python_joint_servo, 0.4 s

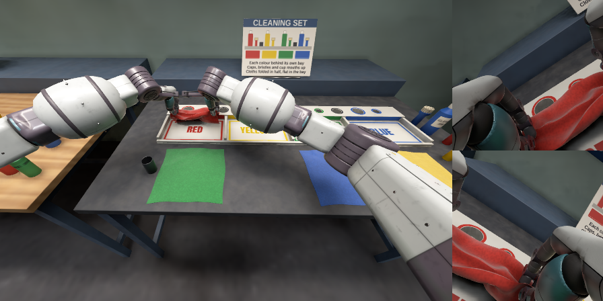R joints 102 19 -70 88 27 -79 64, 907 58 82, 19 0 -98, 98 -2 19, 0, tips 23 52 151, 31 70 154, 6 70 154. L joints 104 49 -73 95 42 -61 52, 907 245 81, 19 0 -98, -98 1 -19, 0, tips 22 -54 150, 30 -67 153, 6 -68 153. Torso joints 351. Base. Head 0 46. Camera 241 0 502, 70 0 -72, 0 -100 0
right.servo_j([1.789, 0.330, -1.229, 1.528, 0.473, -1.385, 1.121])
right.gripper.move(0.000)
right.move_thumb(0.023, 0.052, 0.151)
right.move_index(0.031, 0.070, 0.154)
right.move_middle(0.006, 0.070, 0.154)
left.servo_j([1.821, 0.854, -1.277, 1.667, 0.737, -1.064, 0.915])
left.gripper.move(0.000)
left.move_thumb(0.022, -0.054, 0.150)
left.move_index(0.030, -0.067, 0.153)
left.move_middle(0.006, -0.068, 0.153)
torso.move(0.351)
base.move(0.000, 0.000, 0.000)
head.move(-0.001, 0.799)

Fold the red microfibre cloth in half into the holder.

right.servo_j([1.752, 0.358, -1.243, 1.611, 0.410, -1.400, 1.172])
right.move_thumb(0.024, 0.067, 0.145)
right.move_index(0.030, 0.057, 0.149)
right.move_middle(0.006, 0.065, 0.151)
left.servo_j([1.773, 0.896, -1.271, 1.749, 0.657, -1.050, 0.981])
left.move_thumb(0.024, -0.066, 0.145)
left.move_index(0.029, -0.057, 0.149)
left.move_middle(0.007, -0.065, 0.151)
head.move(0.001, 0.799)
